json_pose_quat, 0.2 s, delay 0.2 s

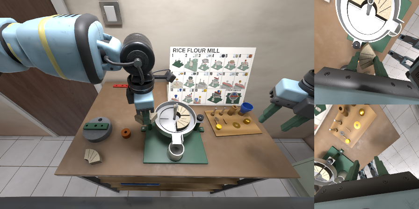R 368 -341 202, 0 0 -100, -53 -85 0, 44. L 422 38 164, -3 -2 -100, -99 -16 3, 40. Base. Head 0 47. Camera 183 0 476, 68 0 -73, 0 -100 0
{"right": {"position": [0.368, -0.341, 0.202], "rotation": [0.002, 0.962, -0.274, 0.002], "gripper": 0.044}, "left": {"position": [0.422, 0.038, 0.164], "rotation": [0.016, 0.763, -0.647, -0.006], "gripper": 0.040}, "base": [0.000, 0.000, 0.000], "head": [0.000, 0.819]}

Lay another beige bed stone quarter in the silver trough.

{"right": {"position": [0.368, -0.341, 0.201]}, "left": {"position": [0.484, -0.025, 0.192], "rotation": [0.024, 0.900, -0.434, -0.008], "gripper": 0.035}, "head": [-0.001, 0.816]}
